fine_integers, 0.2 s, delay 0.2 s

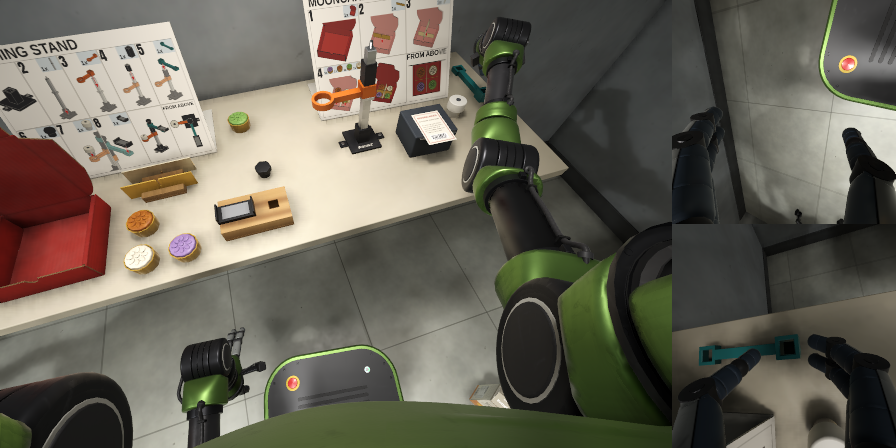R 824 -593 890, 21 -48 -85, -98 -12 -17, 52, tips 0 -35 145, 12 34 147, -12 34 146. L 213 227 563, 39 2 -92, -92 -4 -39, 126, tips 0 75 145, 12 -74 147, -12 -74 147. Camera 99 -12 1406, 50 -8 -86, -16 -99 0
82434,-59337,89036,20774,-19204,7276,5155,0,-3467,14529,1151,3395,14654,-1152,3400,14617,21278,22675,56342,-20467,19486,-3923,12610,0,7516,14544,1151,-7405,14655,-1152,-7405,14655

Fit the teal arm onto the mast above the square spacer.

82928,-60172,84783,20870,-19168,7367,5165,0,-3422,14500,1152,3343,14659,-1151,3340,14622,21286,22658,56345,-20464,19483,-3937,12610,0,7519,14542,1151,-7410,14652,-1151,-7410,14652
